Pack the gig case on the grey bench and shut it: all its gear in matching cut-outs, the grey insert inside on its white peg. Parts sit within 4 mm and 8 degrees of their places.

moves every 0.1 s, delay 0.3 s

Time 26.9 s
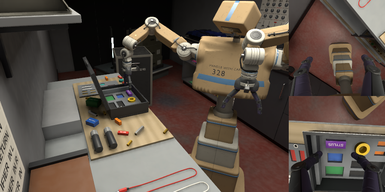C527 R473644581495600498539500408077t500453646i500546647e520550609 L612618448500600500408500538126t500575646i500426647e665539469

R470457473496500509500
R469456472496500509500
R469456472496500509500
R469456472496500510500
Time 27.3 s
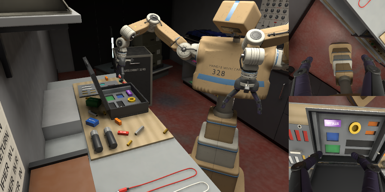C527 R461628572484598493539500408077t500453646i500546647e520546605 L612618448500600500408500538126t500575646i500426647e665539469

R469457473496500509500
R469457472495500509500
R469457472496500509500
R471458473496500510500
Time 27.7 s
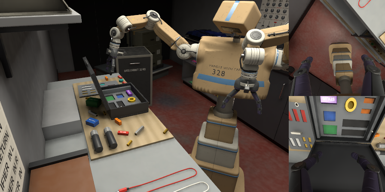C527 R446608558471595488539500408077t500453646i500546647e517539592 L612618448500600500408500538126t500575646i500426647e665539469

R473461475496500509500
R477466479497500508500
R484475485498500506500
R490483490498500504500
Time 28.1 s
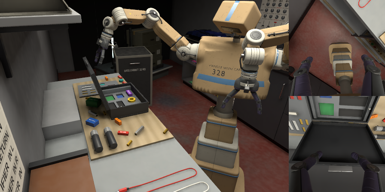C527 R432591546460590483539499408077t500453646i500546647e515536577 L612618448500600500408500538126t500575646i500426647e665539469

R496491496
R499495499499500502500
hold
hold
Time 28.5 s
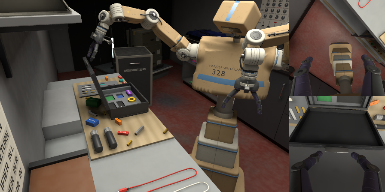C527 R427584541455587481539500408077t500453646i500546647e515536569 L612618448500600500408500538126t500575646i500426647e665539469

hold
Rt500494500i500506500
Rt500491500i500510500
Ri500509500
hold
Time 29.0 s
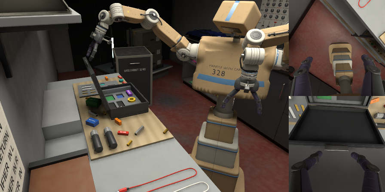C527 R426584541454587480539500408077t500453646i500547647e515536569 L612618448500600500408500538126t500575646i500426647e665539469

Rt500498500
hold
hold
hold
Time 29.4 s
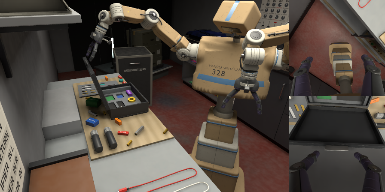C527 R426584541454587480539500408095t500444646i500556647e515536569 L612618448500600500408500538126t500575646i500426647e665539469

R502499501
R497503499500501500500
R492508497
R492514497
R496516498500500501500
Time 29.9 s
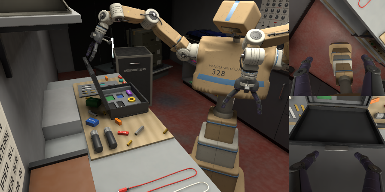C527 R426584541454587480538499408096t500443646i500556647e514537569 L612618448500600500408500538126t500575646i500426647e665539469

R500512500
R502506501
R503501501
hold
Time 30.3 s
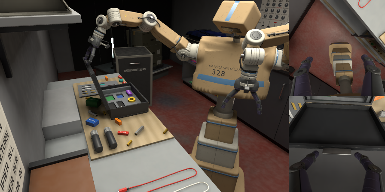C527 R423591540454587481538500407096t500443646i500556647e512540568 L612618448500600500408500538126t500575646i500426647e665539469

hold
hold
Rt500507500i500495500
Rt500513500i500489500
Ri500489500
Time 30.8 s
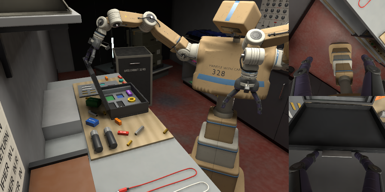C527 R423592540454587481538500407096t500443646i500556647e511540569 L612618448500600500408500538126t500575646i500426647e665539469

Ri500489500
Rt500492500i500500499
Rt500499500i500491499
Rt500508500i500481498
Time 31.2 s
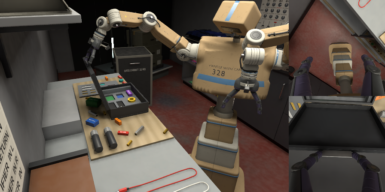C527 R423592540454587481538500407077t500453646i500547647e511540569 L612618448500600500408500538126t500575646i500426647e665539469

Rt500517499i500472496
hold
Rt500519498i500470495
R504498503
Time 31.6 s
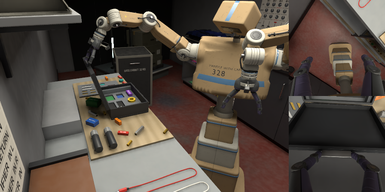C527 R423592540454587481538500408074t500453646i500544646e511540569 L612618448500600500408500538126t500575646i500426647e665539469

R510496506501501499500
R520493510
R533491515501500497500
R544491520501500496500
R550494523502500495500
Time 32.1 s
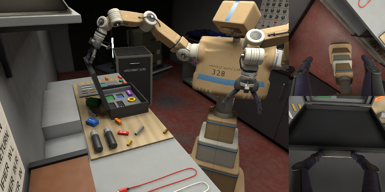C527 R426591541454587482538500407074t500453646i500544646e513538572 L612618448500600500408500538126t500575646i500426647e665539469

R553499523503501495500e523489536
R552504523503501495500e522493534
R553509523503500494500e521499535
R550514523502500494500e517504533
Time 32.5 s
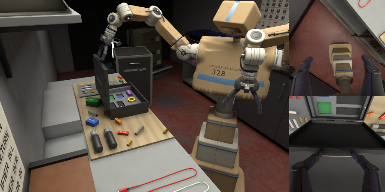C527 R442589548458589482538500408074t500454646i500544646e520533585 L612618448500600500408500538126t500575646i500426647e665539469

R549519522502500494500
R547524521503500494500
R545528521503500494500
R542532519503501494500
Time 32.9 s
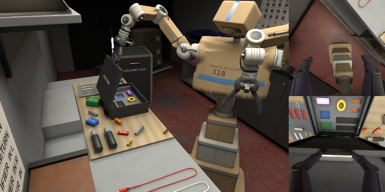C527 R465595557464592485538500407074t500454646i500544646e531534605 L612618448500600500408500538126t500575646i500426647e665539469

R539536518502501494500
R534539516502500494500
R531543515503500494500
R528546513503500495500
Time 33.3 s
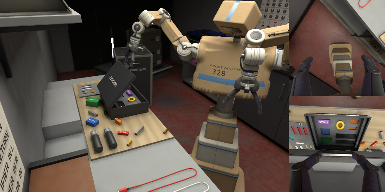C527 R482608564471595488537500407074t500454646i500545646e536541617 L612618448500600500408500538126t500575646i500426647e665539469

R523547511502500495500
R519549510502500495500
R514546508503500495500
R510538505
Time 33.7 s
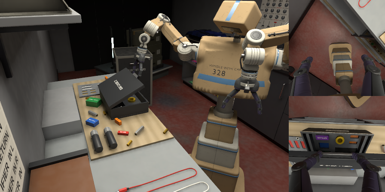C527 R494627569477597490538500407074t500454646i500545646e535550623 L612618448500600500408500538126t500575646i500426647e665539469

R506528504502501497500
R504518503
R503512503501500499500
R502507503
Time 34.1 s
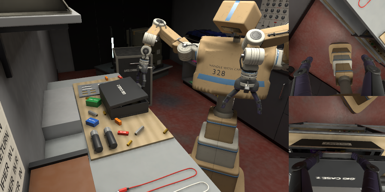C527 R498644571482598493538500407074t500454646i500545646e529556622 L612618448500600500408500538126t500575646i500426647e665539469

R502503502
hold
hold
hold
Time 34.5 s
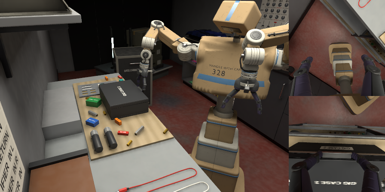C527 R498648571483598493538500407074t500454646i500545646e528558622 L612618448500600500408500538126t500575646i500426647e665539469

Rt500508500i500484499
R502499502t500501500i500500501
Rt500498500i500502500
R501497502t500496500i500504500
R501489502t500491500i500508500
R501481501501500498500i500508500
R500473501502500493500t500496500i500506500
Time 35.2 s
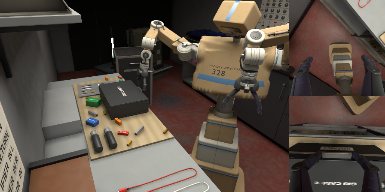C527 R498648571483598493538500407078t500453646i500547647e527558622 L612618448500600500408500538126t500575646i500426647e665539469

R498469500504500488500i500501500e495480484
R499473499504500489500e494479481
R501480499503500492500e495483483
R502488500502500496500e497490490
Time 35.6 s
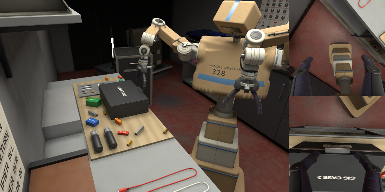C527 R498638572492600496538500407093t500445646i500555647e528552619 L612618448500600500408500538126t500575646i500426647e665539469

R502494501501500498500
hold
hold
R501498500
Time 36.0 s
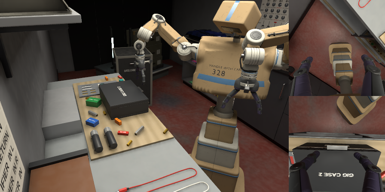C527 R498633571500600500538500407092t500446646i500554647e527547615 L612618448500600500408500538126t500575646i500426647e665539469

hold
B499498501
B497492505
B494484511
B491475517
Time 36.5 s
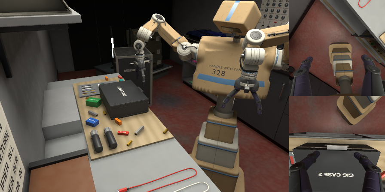C527 R498633571500600500538500407092t500446646i500554647e527547615 L612618448500600500407500538126t500575646i500426647e665539469

B488467522
B486460526
B485456529
B483452532
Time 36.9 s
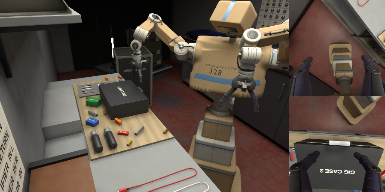C527 R491633571500600500541500409092t500446646i500554647e521547616 L610618453500600500406500535126t500575646i500426647e662539474

B483451533
B483450533
B483451531
B484455529
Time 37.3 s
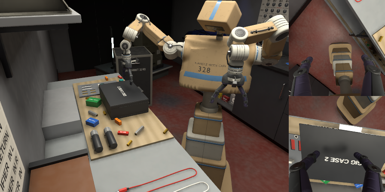C527 R474633572500600500549500413092t500446646i500554647e501547618 L603618464500600500404500526126t500575646i500426647e654539489

B486462525
B488468521
B492476516
B495485510
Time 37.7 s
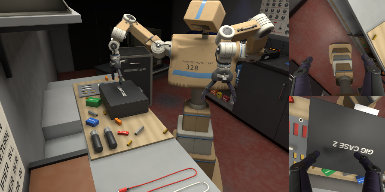C527 R456633571500600500557500418092t500446646i500554647e475547619 L594618475500600500401500517126t500575646i500426647e641539507

hold
hold
R501498500t500502500
R496501494500499500500t500503500i500497500e495497489
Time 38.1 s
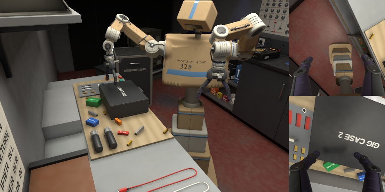C527 R450633570500600500559500420092t500446646i500554647e467547619 L591618479500600500401500514126t500575646i500426647e637539512

R489503485500498499500t500508500i500490500e491495478
R480505471500496500500t500502500i500497500e483500466
R474508459499494500500t500507500i500490500e476509457
R471511451499492500500t500496500i500504500e474515451
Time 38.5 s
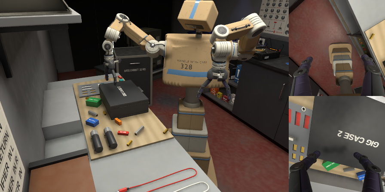C527 R449634568500600500560500420089t500448646i500553647e467546617 L591618479500600500401500514126t500575646i500426647e637539512

R471514450498491500500e478518447
R474519451499491500500
R478523454499490501500
R482526457499489502500
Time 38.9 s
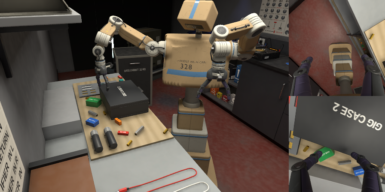C527 R437638550502600500567498426080t500451646i500547647e458548601 L591618478500600500401500514126t500575646i500426647e637539512

R486526462499489503500
R491520472499492503500
R495513481499494502500
R498506491
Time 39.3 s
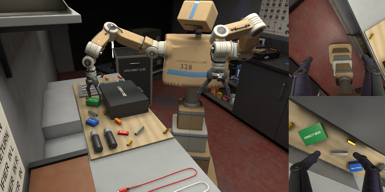C527 R427650530502600501578499438088t500447646i500552647e454556573 L591618478500600500401500514126t500575646i500426647e637539512

R500502497499498501500
R501499499
hold
hold
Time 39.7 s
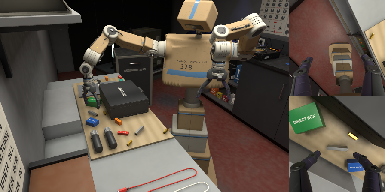C527 R425654524500600501581500442088t500447646i500552647e454558567 L591618478500600500401500514126t500575646i500426647e637539512

hold
R502507501500503500500
R502516501499504500500
R501523501499504500500
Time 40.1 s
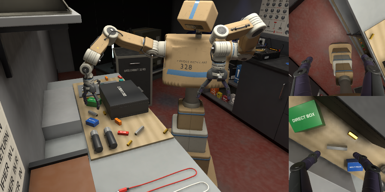C527 R425654524500600500582500443088t500447646i500552647e454558566 L591618478500600500401500514126t500575646i500426647e637539512

R501523501
R502518502
R502509501
hold
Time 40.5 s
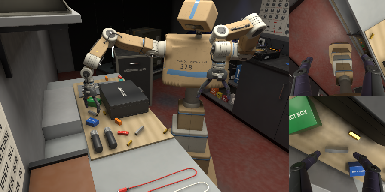C527 R425663524500600500579500439088t500447646i500552647e453564565 L591618478500600500401500514126t500575646i500426647e637539512

hold
hold
hold
hold
